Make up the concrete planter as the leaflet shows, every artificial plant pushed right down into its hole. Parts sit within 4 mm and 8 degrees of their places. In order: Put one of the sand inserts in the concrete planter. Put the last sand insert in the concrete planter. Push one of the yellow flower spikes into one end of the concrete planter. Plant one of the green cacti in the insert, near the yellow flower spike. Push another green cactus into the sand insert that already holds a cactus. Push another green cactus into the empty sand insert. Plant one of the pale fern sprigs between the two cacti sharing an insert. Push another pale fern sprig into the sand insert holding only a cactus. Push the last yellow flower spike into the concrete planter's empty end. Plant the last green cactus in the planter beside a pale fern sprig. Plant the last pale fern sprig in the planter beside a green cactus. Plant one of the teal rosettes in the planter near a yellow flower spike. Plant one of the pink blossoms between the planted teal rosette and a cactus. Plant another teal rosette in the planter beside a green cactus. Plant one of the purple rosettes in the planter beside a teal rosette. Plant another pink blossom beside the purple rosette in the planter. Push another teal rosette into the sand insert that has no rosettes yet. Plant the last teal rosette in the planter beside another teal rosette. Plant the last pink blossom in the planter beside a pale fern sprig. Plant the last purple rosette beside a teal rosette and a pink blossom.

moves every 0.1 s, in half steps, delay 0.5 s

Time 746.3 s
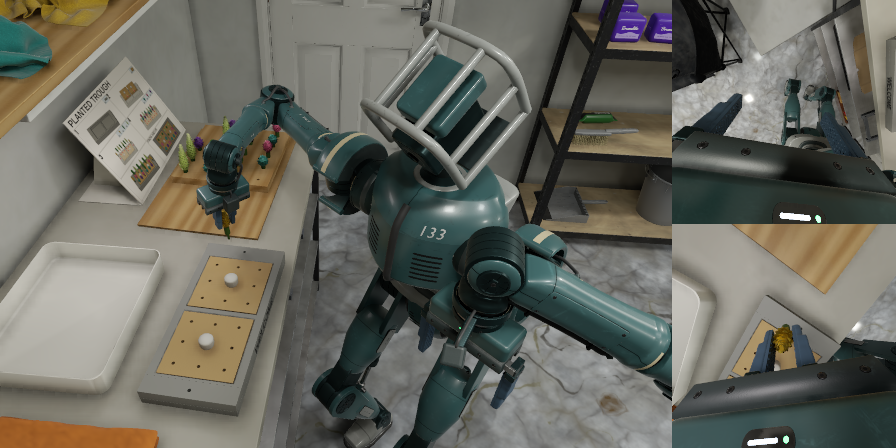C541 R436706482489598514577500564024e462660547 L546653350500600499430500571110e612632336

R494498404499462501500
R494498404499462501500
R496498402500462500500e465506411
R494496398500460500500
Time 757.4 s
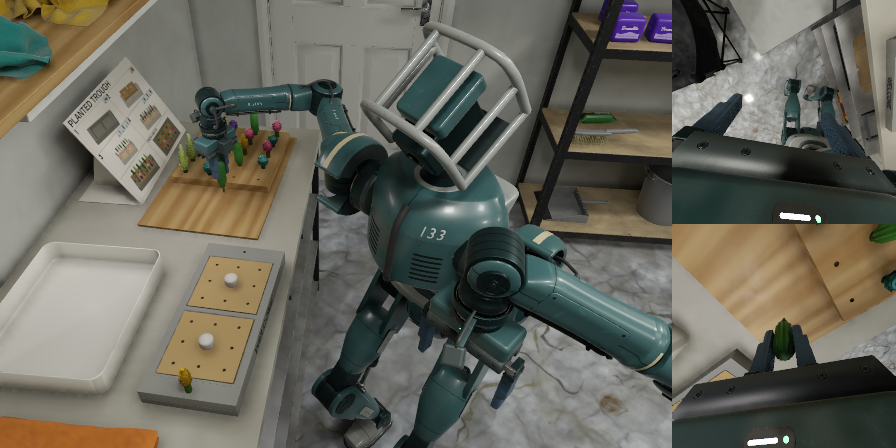C541 R425707533500600500553500585024e495661561 L546653350500600499430500571110e612632336

R497500384499496501500
R498500385497496500500
R497500384499494499500
R496502385
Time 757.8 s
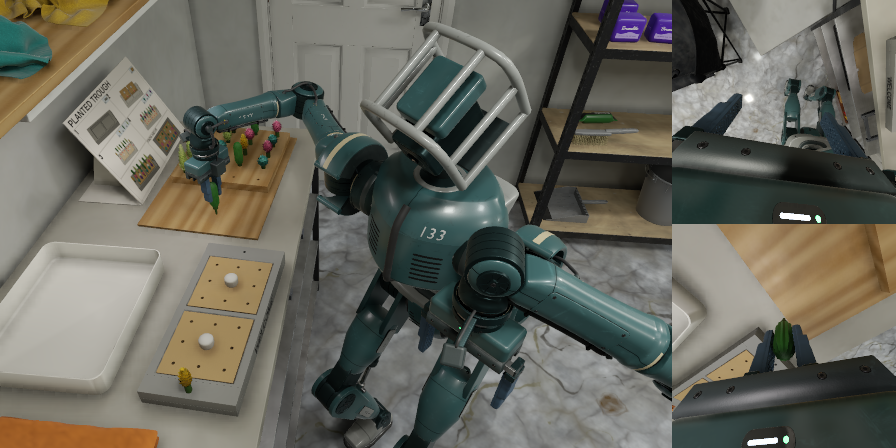C541 R424707509500600500550500586024e483662558 L546653350500600499430500571110e612632336

R496502385499496501500
R496500385499496501500
R496500385499496501500
R497500384500496500500
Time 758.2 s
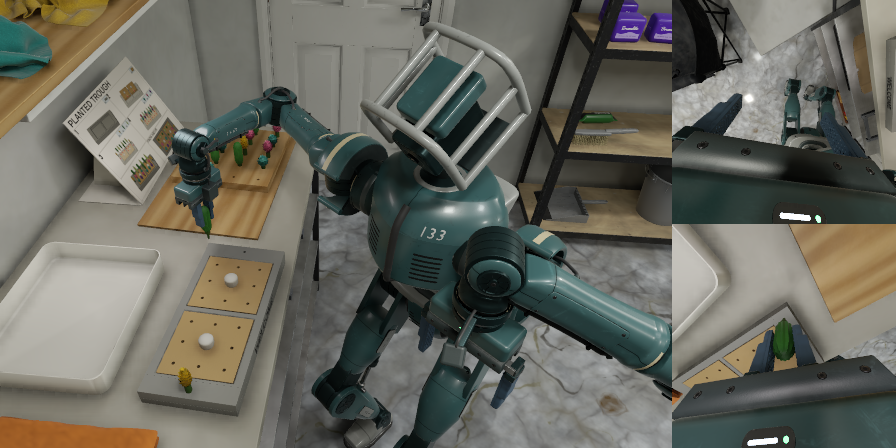C541 R423707485500600500547500588024e466662549 L546653350500600499430500571110e612632336

R497500384500496500500e440506398
R496500385499496501500e452500395
R496500385499496501500
R497502384499496501500
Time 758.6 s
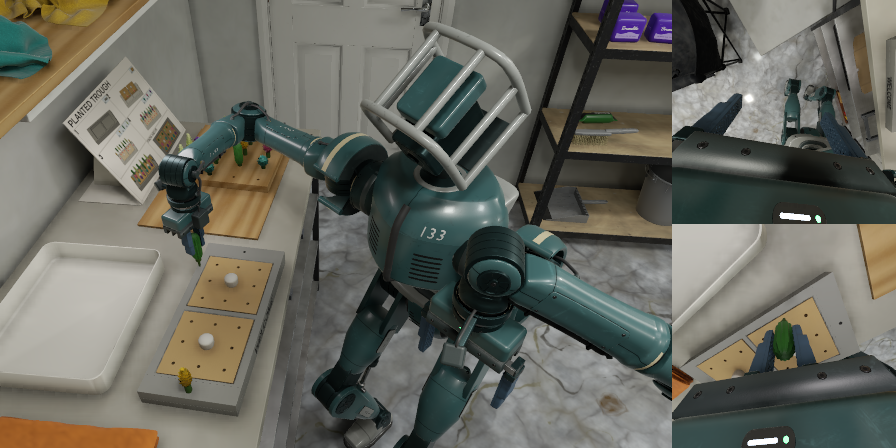C541 R422707461500600500545500589024e448664534 L546653350500600499430500571110e612632336

R497502387499496501500
R497504387
R496506397
R496508411499498501500
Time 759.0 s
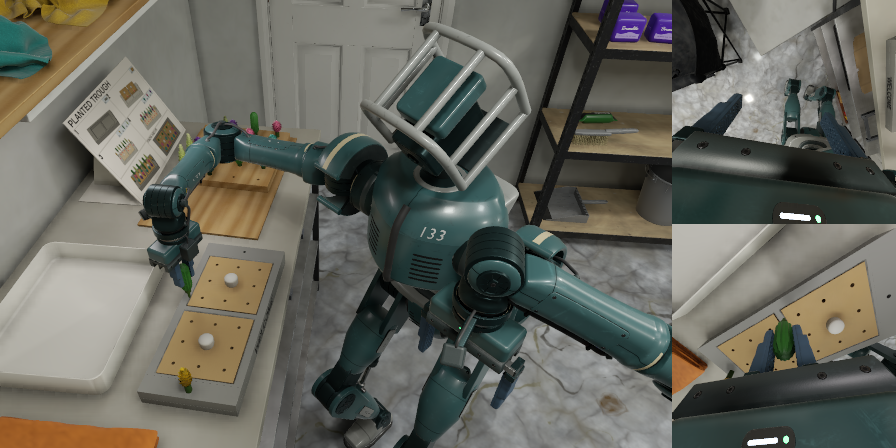C541 R422707437500600501542500591024e436666512 L546653350500600499430500571110e612632336

R497510438
R499510465
R500508486
R499504496
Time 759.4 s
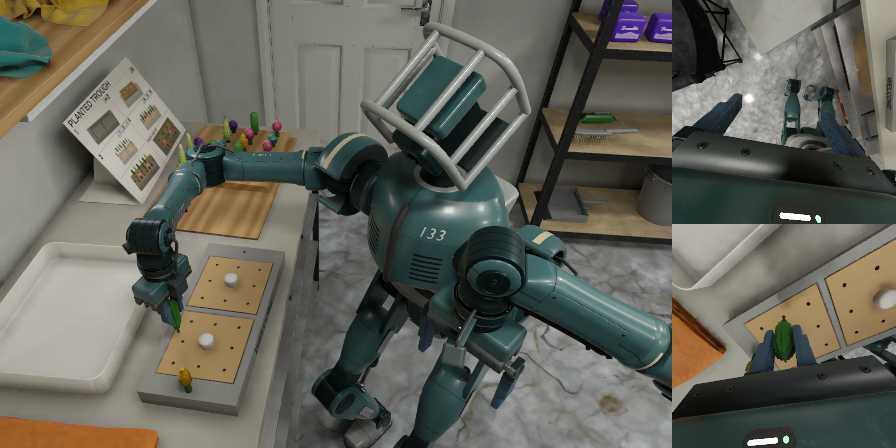C541 R421708413500600501540500591024e431667489 L546653350500600499430500571110e612632336

hold
hold
R499508501
R499516501500500497500
